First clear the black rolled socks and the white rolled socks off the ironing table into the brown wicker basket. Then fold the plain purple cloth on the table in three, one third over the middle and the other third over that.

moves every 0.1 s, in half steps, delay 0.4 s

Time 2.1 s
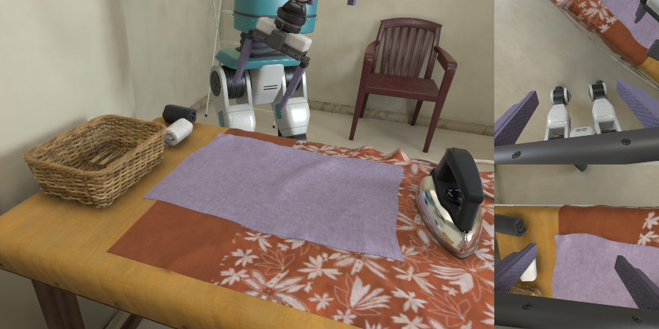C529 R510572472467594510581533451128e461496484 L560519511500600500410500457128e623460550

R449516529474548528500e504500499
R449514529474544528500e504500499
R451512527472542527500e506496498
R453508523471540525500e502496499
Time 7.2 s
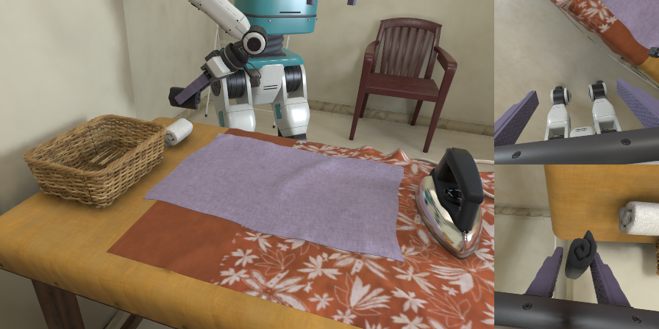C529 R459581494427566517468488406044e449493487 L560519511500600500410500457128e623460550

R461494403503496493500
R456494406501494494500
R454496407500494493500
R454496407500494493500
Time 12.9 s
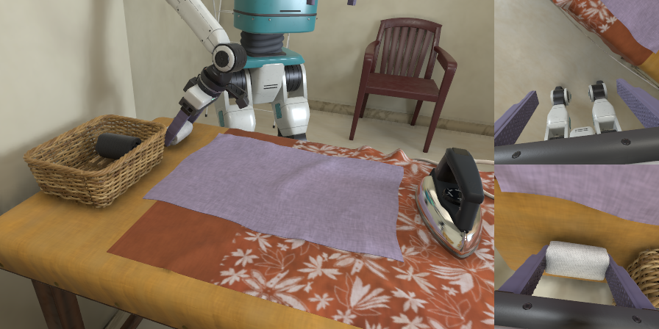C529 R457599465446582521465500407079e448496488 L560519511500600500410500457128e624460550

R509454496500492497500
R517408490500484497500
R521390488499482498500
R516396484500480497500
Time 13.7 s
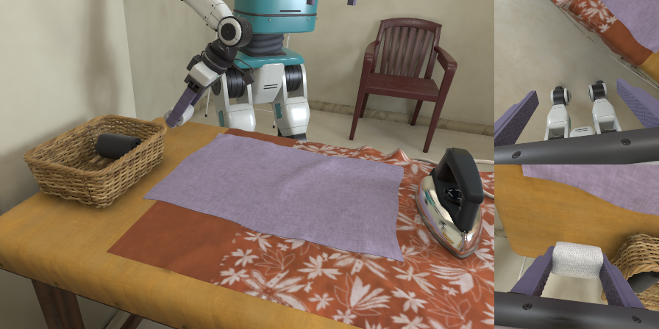C529 R459586464446583516472500404066e443488489 L560519511500600500410500457128e624460550

R446498399499466496500
R441500402499466496500e495496503
R438502405498466494500
R436500406498466494500
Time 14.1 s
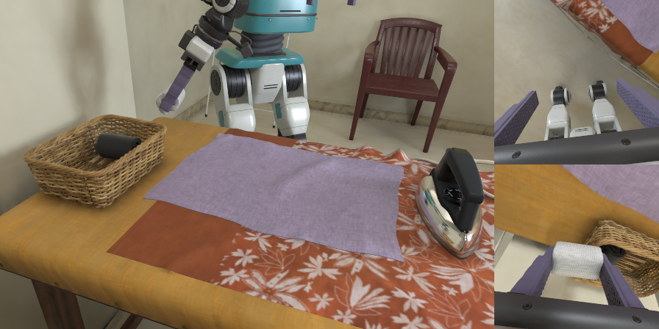C529 R456572448447585504496502400066e440483491 L560519511500600500410500457128e624460550

R432502411499466496500
R432508418498468497500
R444536442498480497500
R458566468498490497500
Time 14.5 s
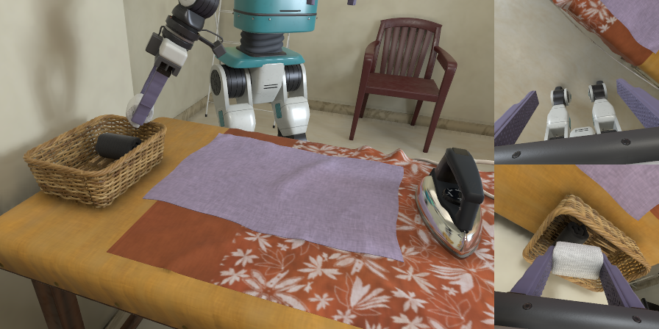C529 R443572427452587491522502402066e439483491 L560519511500600500410500457128e624460550

R470582485
R475584493
R485566496
R490542497498500501530
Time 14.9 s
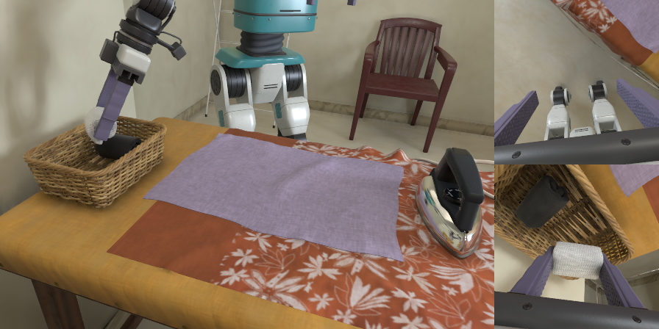C529 R430573411457588482541501409066e441488490 L560519511500600500410500457128e624460550

R496520498
hold
hold
hold
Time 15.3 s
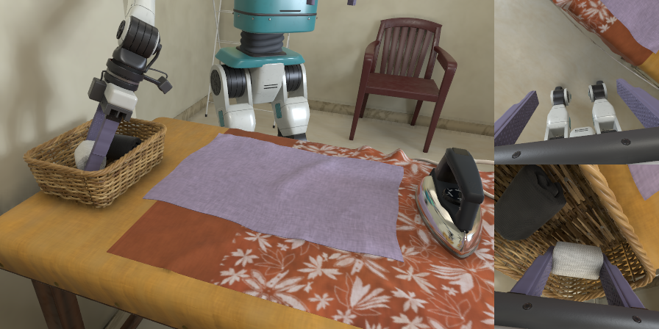C529 R423592408458589480543500410066e448499489 L560519511500600500410500457128e624460550

hold
hold
hold
hold
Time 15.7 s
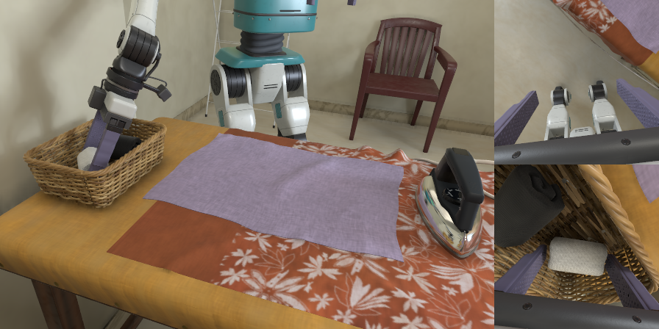C529 R423594408458588480543500410096e449502489 L560519511500600500410500457128e624460550

R505454504498506501500
R513410508496512501484
R526400516492522499500
R542416524487530499500
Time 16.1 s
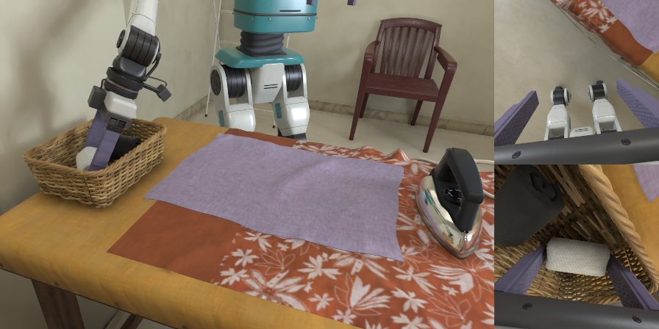C529 R423594408458588479543500410096e449501489 L560519511500600500410500457128e624460550

R564446535483542500500
R582474547478554501500e511476492
R589488553476558500500e528484488
R590494554474558498500e531490485
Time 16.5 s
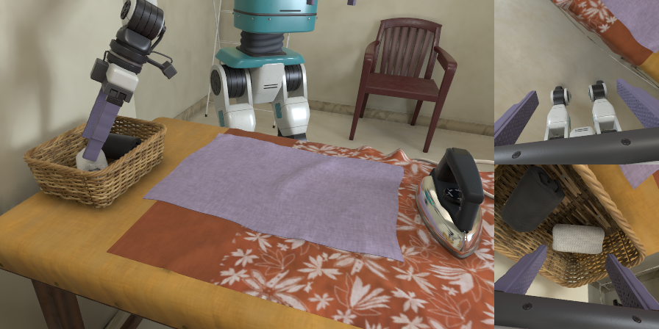C529 R425582409456588480537497407096e442490490 L560519511500600500410500457128e624460550

R589498560469560495500
R588504563463562489500
R585508565460562484500
R582512567458562483500
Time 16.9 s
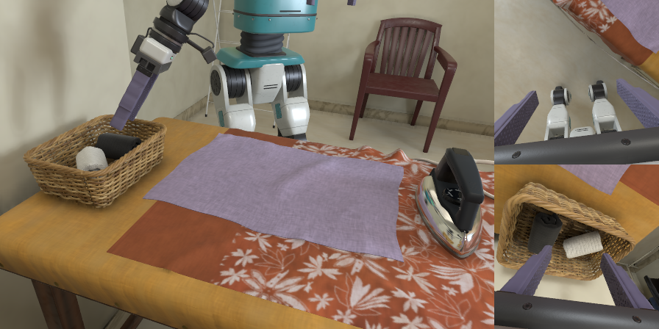C529 R440571417450585483504482402080e442484490 L560519511500600500410500457128e623460550

R573516569459562480500
R569520566458562476500
R562522567459562473500
R557524567459562470500
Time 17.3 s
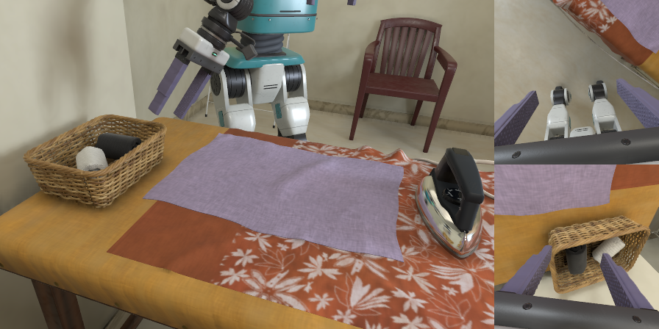C529 R462571433448584484454457422080e445484488 L560519511500600500410500457128e623460550

R553526568459562470500e497516502
R547528570461560469500e497518502
R541530572461560466500e493524505
R534532572463562465500
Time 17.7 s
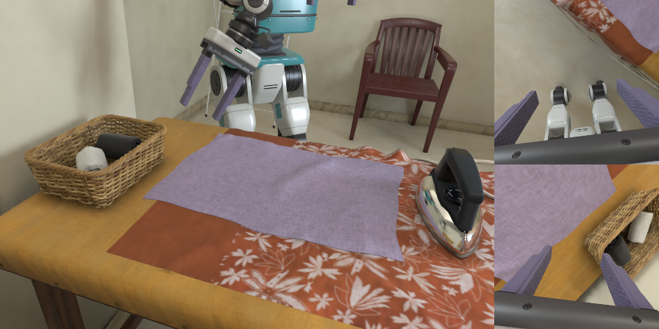C529 R476575446454586480423449462080e445486489 L560519511500600500410500457128e624460550

R532532570465562464500
R530530567469558466500
R519516541481536479500
hold
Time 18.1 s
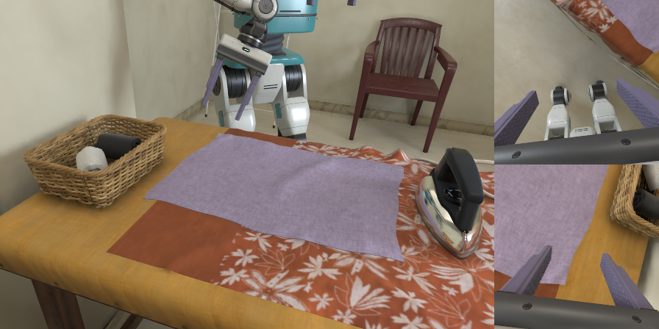C529 R488581463464589470407470522080e444491489 L560519511500600500410500457128e624460550

hold
hold
hold
hold
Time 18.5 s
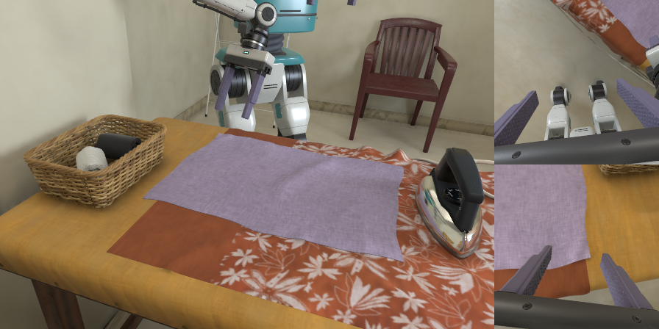C529 R494587476472588462420500560080e445499490 L560519511500600500410500457128e624460550

R485524482499498498463
R471548466499494498500
R473558468
R481554477502496499500e498510504
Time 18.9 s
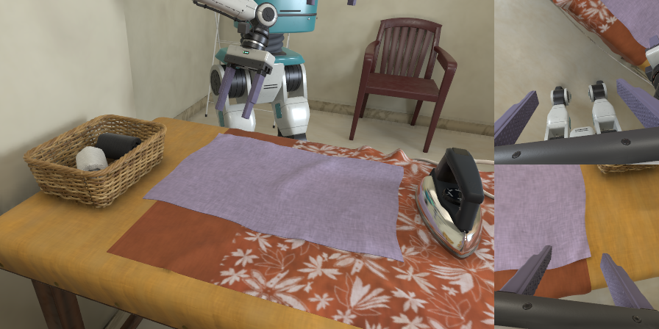C529 R494587477472588462420500560080e445499490 L560519511500600500410500457128e624460550

R492540489
R498524497
R500512500
hold
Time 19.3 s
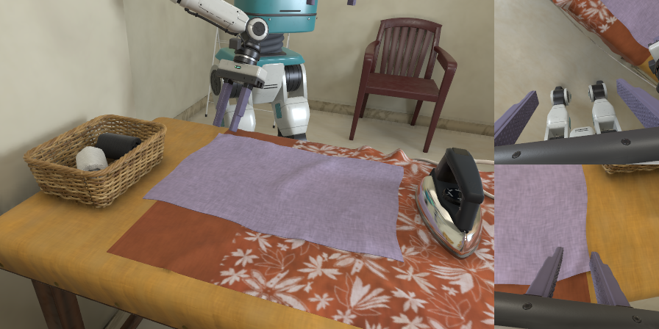C529 R489597470473588462419500558043e442501492 L560519511500600500410500457128e624460550

hold
R500500500
R500502500
R500504500
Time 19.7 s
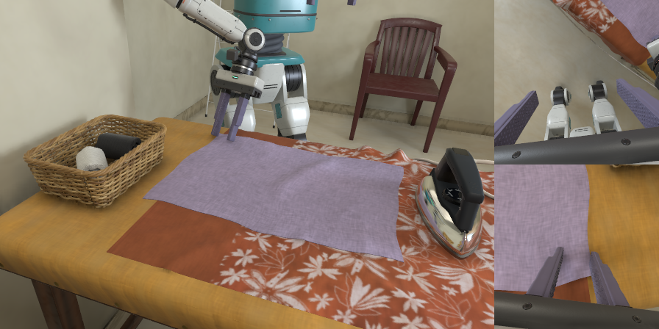C529 R489602469474589462418501557043e442503492 L560519511500600500410500457128e624460550

hold
R500504500
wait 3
R500506500500500500492
R498506501
R495504503499500498490
R492506506
R490506507
R493506505500500500490
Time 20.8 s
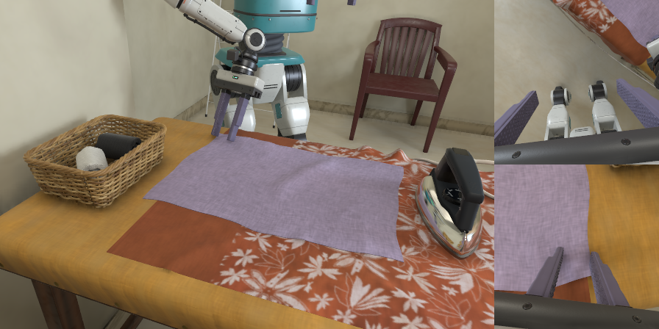C529 R489602470473588461418500557043e443503492 L560519511500600500410500457128e624460550

R490506507501500502490
R492506506502500499490
R490506507502500499490
R490506507500500500495
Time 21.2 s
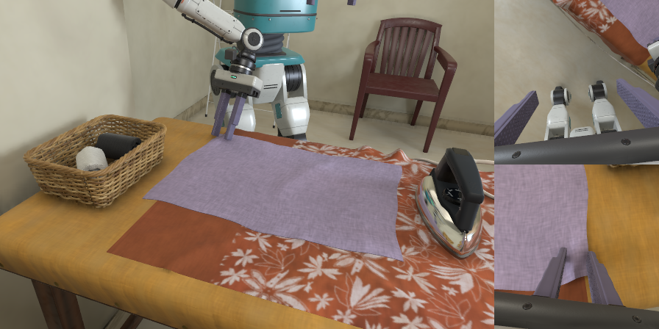C529 R487602470474588461418501557024e441503493 L560519511500600500410500457128e624460550

R490506507501500502493
R489506508501500502495
R490506507
hold
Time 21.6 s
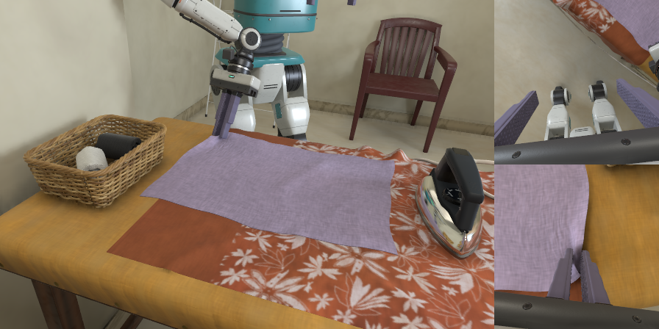C529 R486602471474588461418501557013e440502493 L560519511500600500410500457128e624460550

hold
R503480500503498500500
R506460501503496500490
R510450498503496500500
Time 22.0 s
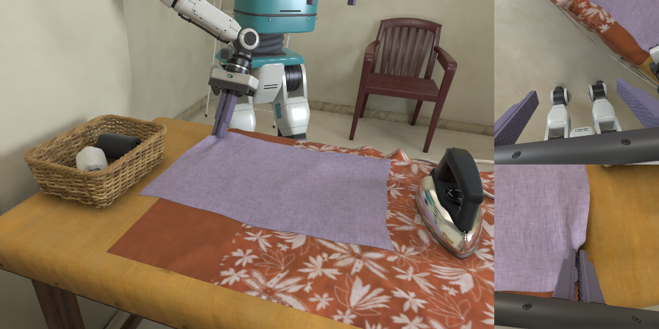C529 R485602472474588460418502557005e439503494 L560519511500600500410500457128e624460550

R513452498
R506470498500498500500
hold
R500500500
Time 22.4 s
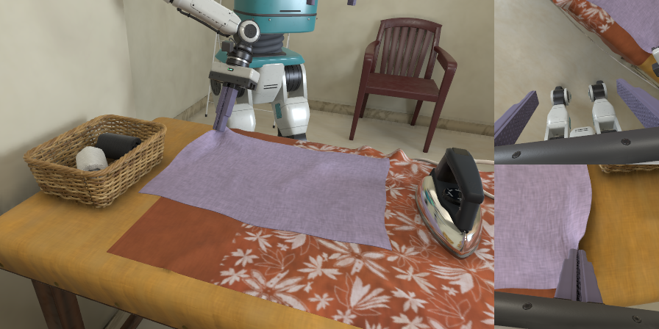C529 R486596472475589461417501555002e438501494 L560519511500600500410500457128e624460550

hold
hold
hold
hold
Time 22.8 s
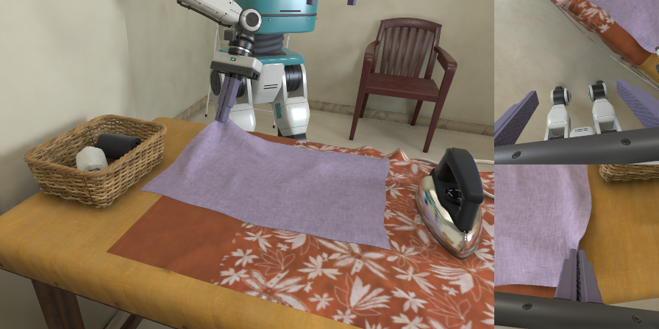C529 R487591472476589461416501554002e436498494 L560519511500600500410500457128e624460550

hold
R534484486504490499500
R565470471506482498500
R578466465506480498500e545480473
R579470466506478498500
R579480466507478495500
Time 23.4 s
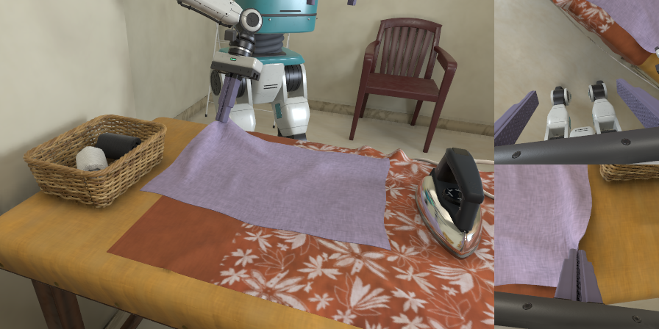C529 R488590471476589461416500553002e437498494 L560519511500600500410500457128e624460550

R581492465507478495500
R582504464506478498500
R582514467506478498500
R576526469505480497500
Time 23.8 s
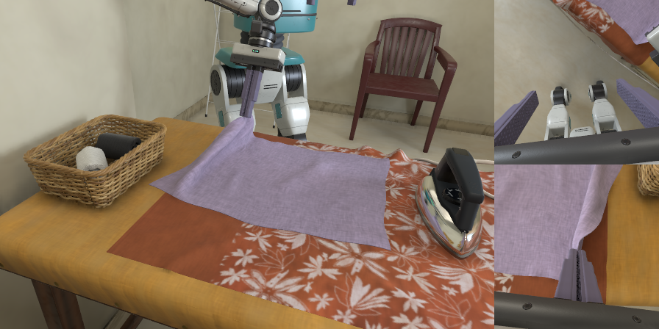C529 R503584465482591462409499541002e446495489 L560519511500600500410500457128e624460550

R570532470505484497500
R556536475503490498500e553514495
R542538480500494497500
R535540483499496498500
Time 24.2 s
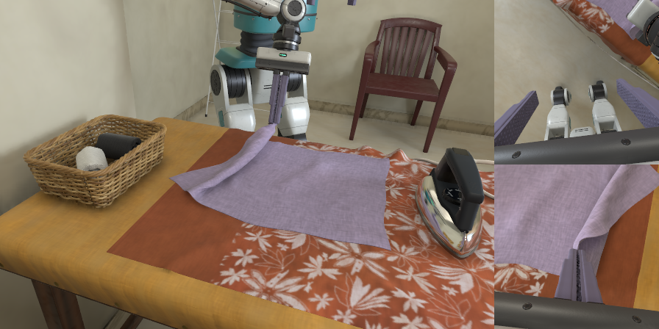C529 R524585456490593466403499524002e458496485 L560519511500600500410500457128e624460550

R531538485499496498540
R519524492499498498540
R505506497500500500540
R500500500500500500540
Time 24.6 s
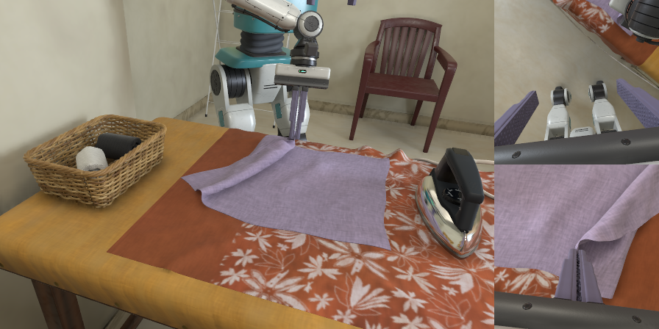C529 R534592451494594467402499518002e470499484 L560519511500600500410500457128e624460550

R500498500500500500540
R500500500500500500540
R500500500500500500538
hold
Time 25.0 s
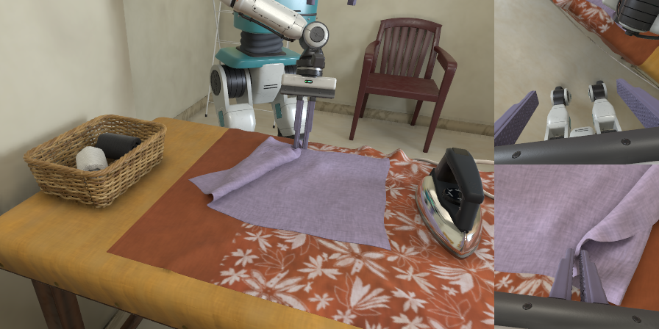C529 R539598449494594467401500516021e475503484 L560519511500600500410500457128e624460550

hold
hold
hold
R503506508
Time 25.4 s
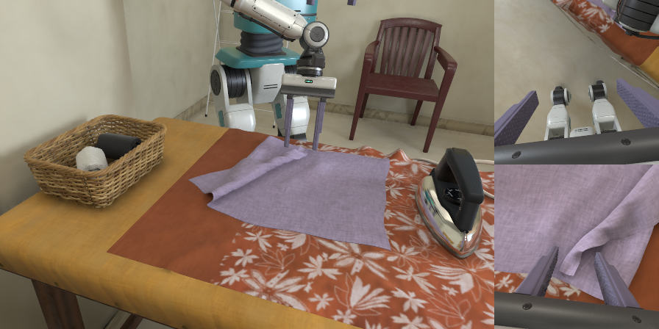C529 R539598449494594467401500516070e475503484 L560519511500600500410500457128e624460550

R509512516
R514514517
R521512512
R533506499
R548500488
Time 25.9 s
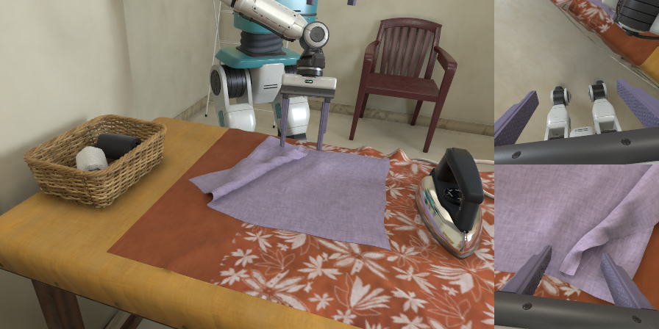C529 R539598449494594467401500516080e476503484 L560519511500600500410500457128e624460550

R554500484
R554498484
R550492484
R546488485
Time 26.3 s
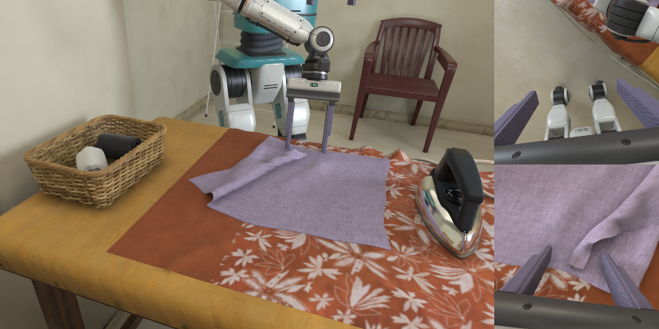C529 R544601452494594467401499516080e481505485 L560519511500600500410500457128e624460550

R529490492
hold
R499500498
hold
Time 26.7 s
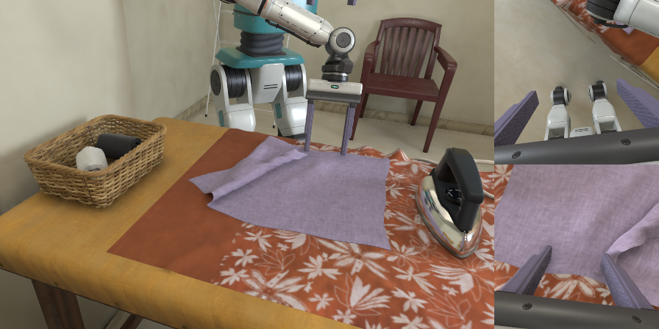C529 R556600448494594467401499516080e493507487 L560519511500600500410500457128e624460550

hold
R500500500
R502478499499506498500
R505436497499516498500
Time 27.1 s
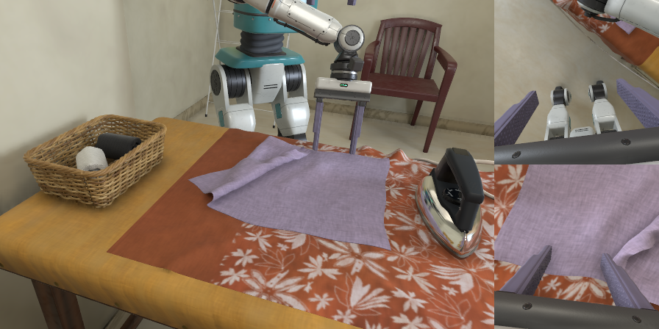C529 R559599447494594467401500516080e496507488 L560519511500600500410500457128e624460550

R488416489500522500500
R458426478501524502500
R432446470501522502500
R418462467500520500500
R411470465500518500500e435474487
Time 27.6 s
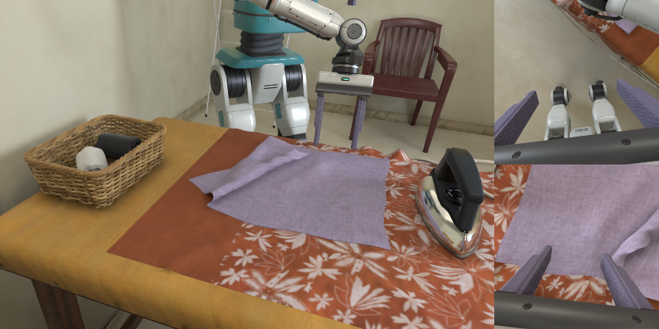C529 R560592447493594467402501522080e496504487 L560519511500600500410500457128e624460550

R409472464500518500500
R410472466500518500500
R411474465501516502500
R411472465501516502500
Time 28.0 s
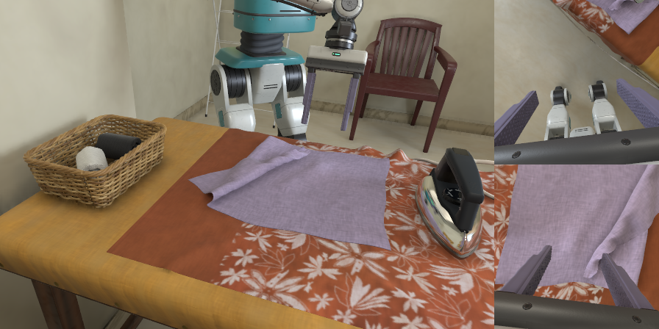C529 R546579441487594468407500538080e485497484 L560519511500600500410500457128e624460550

R411472465500518500500
R410474466498518501500
R410472463498518501500
R411472465500518500500
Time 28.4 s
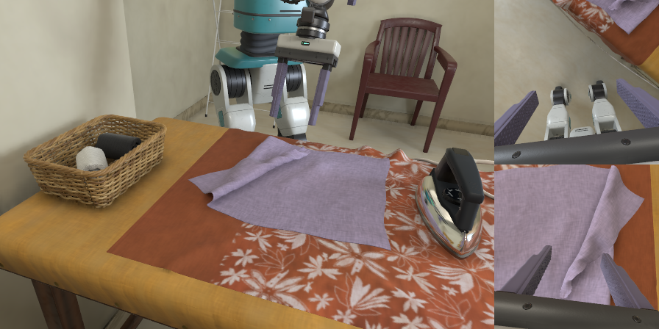C529 R526573433484594470413500550080e471492483 L560519511500600500410500457128e624460550

R411472465501518502500
R410472466501516502500
R411472465500516500500e468482510 Le500500500
R432478472498514501500
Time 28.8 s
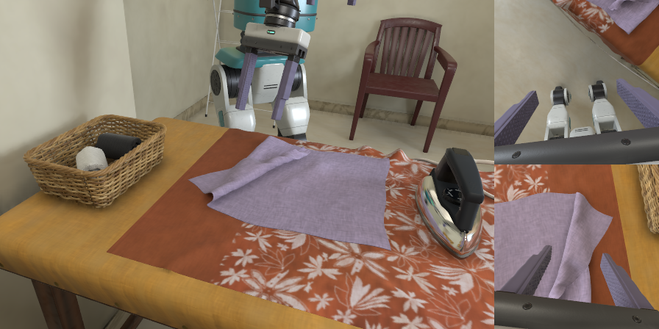C529 R506567425480594473421501561080e458489484 L560519511500600500410500457128e624460550

R469490488
hold
hold
hold
